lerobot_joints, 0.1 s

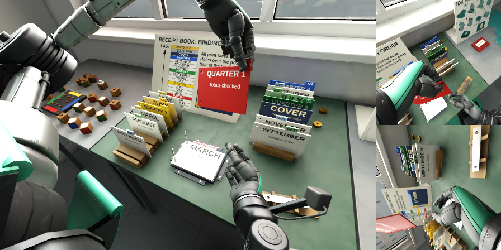R joints 67 20 -98 123 -14 -71 -137, 406 161 883, 53 83 15, 54 -21 -81, 16, tips 15 31 125, 24 62 126, 7 62 126, -10 40 66, -21 39 60. L joints 111 63 -78 100 109 -83 48, 497 191 1059, -40 -44 -80, -91 10 40, 0, tips 15 -40 124, 23 -52 126, 7 -53 125, -10 -42 56, -22 -42 51. Torso joints 191. Base. Head 38 36. Camera 152 54 1240, 52 50 -70, 60 -79 -12
{"right_j1.pos": 66.5, "right_j2.pos": 20.4, "right_j3.pos": -98.2, "right_j4.pos": 123.3, "right_j5.pos": -14.1, "right_j6.pos": -71.3, "right_j7.pos": -137.0, "right_grip.pos": 17, "right_thumb_x.pos": 15.1, "right_thumb_y.pos": 31.4, "right_thumb_z.pos": 124.7, "right_index_x.pos": 23.6, "right_index_y.pos": 62.2, "right_index_z.pos": 125.7, "right_middle_x.pos": 6.7, "right_middle_y.pos": 62.5, "right_middle_z.pos": 125.8, "right_ring_x.pos": -9.6, "right_ring_y.pos": 40.2, "right_ring_z.pos": 66.1, "right_little_x.pos": -21.4, "right_little_y.pos": 39.3, "right_little_z.pos": 59.8, "left_j1.pos": 110.5, "left_j2.pos": 63.1, "left_j3.pos": -77.7, "left_j4.pos": 99.6, "left_j5.pos": 108.6, "left_j6.pos": -83.5, "left_j7.pos": 48.0, "left_grip.pos": 0, "left_thumb_x.pos": 14.7, "left_thumb_y.pos": -39.7, "left_thumb_z.pos": 124.0, "left_index_x.pos": 22.8, "left_index_y.pos": -51.6, "left_index_z.pos": 125.8, "left_middle_x.pos": 6.6, "left_middle_y.pos": -52.7, "left_middle_z.pos": 124.6, "left_ring_x.pos": -9.8, "left_ring_y.pos": -42.4, "left_ring_z.pos": 56.0, "left_little_x.pos": -21.9, "left_little_y.pos": -41.5, "left_little_z.pos": 51.3, "t1.pos": 191.1, "forward.pos": 0.0, "left.pos": 0.0, "turn_left.pos": 0.0, "pan.pos": 38.0, "tilt.pos": 35.7}

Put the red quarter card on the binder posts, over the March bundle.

{"right_j1.pos": 68.2, "right_j2.pos": 23.1, "right_j3.pos": -100.3, "right_j4.pos": 123.2, "right_j5.pos": -23.9, "right_j6.pos": -68.0, "right_j7.pos": -136.0, "right_grip.pos": 18, "right_thumb_x.pos": 15.2, "right_thumb_y.pos": 31.3, "right_thumb_z.pos": 124.7, "right_index_x.pos": 23.6, "right_index_y.pos": 63.1, "right_index_z.pos": 125.7, "right_middle_x.pos": 6.7, "right_middle_y.pos": 63.1, "right_middle_z.pos": 125.8, "right_ring_x.pos": -9.7, "right_ring_y.pos": 39.7, "right_ring_z.pos": 65.7, "right_little_x.pos": -21.3, "right_little_y.pos": 39.3, "right_little_z.pos": 59.4, "left_j1.pos": 110.5, "left_j2.pos": 63.0, "left_j3.pos": -77.7, "left_j4.pos": 99.6, "left_j5.pos": 108.6, "left_j6.pos": -83.5, "left_j7.pos": 48.0, "left_grip.pos": 0, "left_thumb_x.pos": 17.4, "left_thumb_y.pos": -61.6, "left_thumb_z.pos": 114.3, "left_index_x.pos": 20.2, "left_index_y.pos": -39.3, "left_index_z.pos": 120.7, "left_middle_x.pos": 5.5, "left_middle_y.pos": -43.1, "left_middle_z.pos": 119.5, "left_ring_x.pos": -9.9, "left_ring_y.pos": -42.3, "left_ring_z.pos": 56.2, "left_little_x.pos": -21.3, "left_little_y.pos": -40.6, "left_little_z.pos": 52.0, "t1.pos": 191.1, "forward.pos": 0.0, "left.pos": 0.0, "turn_left.pos": 0.0, "pan.pos": 38.0, "tilt.pos": 35.7}
